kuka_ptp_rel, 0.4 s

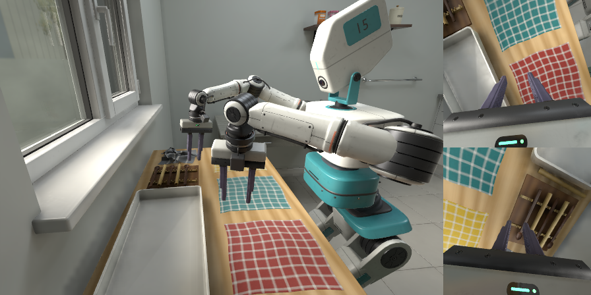R joints 118 17 -124 61 -58 78 -70, 607 -160 92, 11 0 -99, 96 25 11, 32. L joints 120 51 -105 91 -62 90 -63, 479 240 134, 1 -22 -98, -97 22 -5, 56. Torso joints 212. Base. Camera 561 803 485, -7 -94 -34, -100 8 -1

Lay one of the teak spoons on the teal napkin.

R: PTP_REL {A1 -3.42, A2 -4.77, A3 -0.54, A4 -7.96, A5 0.76, A6 -0.34, A7 7.05}
R: GRIP(24.0)
L: PTP_REL {A1 0.31, A2 3.55, A3 -0.55, A4 -0.03, A5 0.48, A6 0.28, A7 6.20}
L: GRIP(49.7)
